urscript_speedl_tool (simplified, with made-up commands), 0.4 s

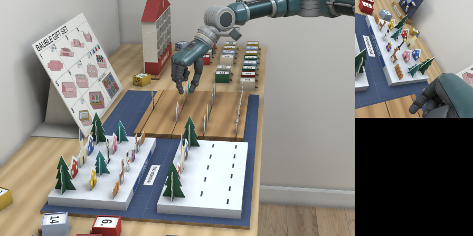R 13 518 1426, -10 99 -7, -83 -12 -55, 9, tips 15 29 124, 15 64 126, 6 43 74, -10 40 66, -21 39 60. Base. Camera 654, -1 39 92, 100 2 0

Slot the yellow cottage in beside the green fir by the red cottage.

speedl(in_tool([-0.194, -0.110, 0.020, 0.02, -0.11, 1.07]), a=5)
rq_move(231)
set_thumb([0.000, 0.000, 0.000])
set_index([0.000, 0.000, 0.000])
set_middle([0.000, 0.000, 0.000])
set_ring([0.000, 0.000, 0.000])
set_little([0.000, 0.000, 0.000])
set_base([0.000, 0.000, 0.000])
